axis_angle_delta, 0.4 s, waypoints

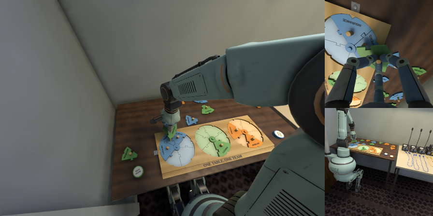R 349 92 862, 1 1 -100, 97 -23 0, 7, tips 0 -12 145, 10 5 146, -10 5 146. Base. Head -13 50. Camera 65 193 1367, 63 -14 -76, -22 -98 0

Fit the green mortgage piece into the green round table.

position: -1.7 -8.2 0.0; rotation: -0.02 0.01 1.00 28.7; gripper: 0.0; thumb: 0.0 1.4 -0.8; index: -1.8 -1.0 -1.3; middle: 1.9 -1.1 -1.3
